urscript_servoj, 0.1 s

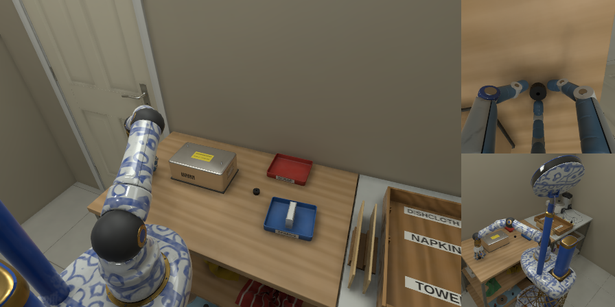R joints -21 71 38 64 -43 58 13, 520 381 18, 1 0 -100, 66 75 0, 37, tips 0 -27 146, 23 13 146, -23 14 146. Torso joints 590. Base. Camera -167 -409 828, 71 37 -60, 43 -90 -5
servoj([-0.3650, 1.2309, 0.6656, 1.1164, -0.7557, 1.0199, 0.2270])
rq_move(188)
set_thumb([0.000, -0.027, 0.146])
set_index([0.023, 0.013, 0.146])
set_middle([-0.023, 0.014, 0.146])
set_torso([0.590])
set_base([0.000, 0.000, 0.0000])

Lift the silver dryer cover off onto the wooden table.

rq_move(182)
set_thumb([0.000, -0.029, 0.146])
set_index([0.025, 0.014, 0.146])
set_middle([-0.024, 0.015, 0.146])
